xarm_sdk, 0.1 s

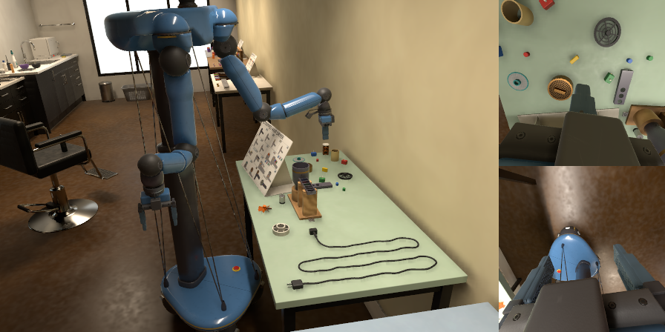R 135 -520 187, 0 0 -100, -82 -58 0, 94. L 515 440 210, 6 2 -100, 40 -92 0, 0. Base. Camera 883 -1447 886, -36 84 -40, 93 37 -5
right.set_servo_cartesian([135.0, -520.1, 187.5, -180.0, 0.2, -54.8])
right.set_gripper_position(850)
left.set_servo_cartesian([515.2, 440.0, 209.8, 179.9, -3.6, 23.3])
left.set_gripper_position(0)
base.move(0.0, 0.0, 0.0)

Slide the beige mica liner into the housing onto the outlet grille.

right.set_servo_cartesian([135.0, -520.2, 187.4, -180.0, 0.2, -54.8])
left.set_servo_cartesian([523.2, 499.4, 209.5, 179.9, -2.9, 29.3])
base.move(0.1, -0.2, 0.0)
